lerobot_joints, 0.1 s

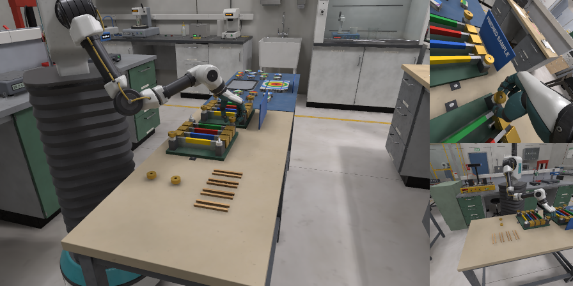R joints 13 20 96 14 -72 9, 509 -359 932, -1 -1 -100, 99 -13 0, 35, tips 15 22 124, 21 72 125, 4 71 125, -12 72 121, -28 73 109. Torso joints 459. Base. Camera -121 -1361 1381, 43 79 -43, 87 -49 -1
{"j1.pos": 12.7, "j2.pos": 19.8, "j3.pos": 95.8, "j4.pos": 13.6, "j5.pos": -72.0, "j6.pos": 9.3, "grip.pos": 36, "thumb_x.pos": 14.8, "thumb_y.pos": 21.8, "thumb_z.pos": 124.3, "index_x.pos": 21.4, "index_y.pos": 72.0, "index_z.pos": 125.2, "middle_x.pos": 4.0, "middle_y.pos": 71.5, "middle_z.pos": 125.3, "ring_x.pos": -12.2, "ring_y.pos": 71.7, "ring_z.pos": 121.3, "little_x.pos": -27.9, "little_y.pos": 73.5, "little_z.pos": 108.9, "t1.pos": 459.0, "forward.pos": 0.0, "left.pos": 0.0, "turn_left.pos": 0.0}

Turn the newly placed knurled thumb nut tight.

{"j1.pos": 14.4, "j2.pos": 27.2, "j3.pos": 93.4, "j4.pos": 36.6, "j5.pos": -71.7, "j6.pos": -15.0, "grip.pos": 36, "thumb_x.pos": 14.7, "thumb_y.pos": 21.6, "thumb_z.pos": 124.3, "index_x.pos": 21.4, "index_y.pos": 71.7, "index_z.pos": 125.2, "middle_x.pos": 4.1, "middle_y.pos": 70.9, "middle_z.pos": 125.3, "ring_x.pos": -12.2, "ring_y.pos": 71.3, "ring_z.pos": 121.2, "little_x.pos": -27.9, "little_y.pos": 73.6, "little_z.pos": 108.9, "t1.pos": 459.0, "forward.pos": -0.1, "left.pos": 0.1, "turn_left.pos": 0.0}
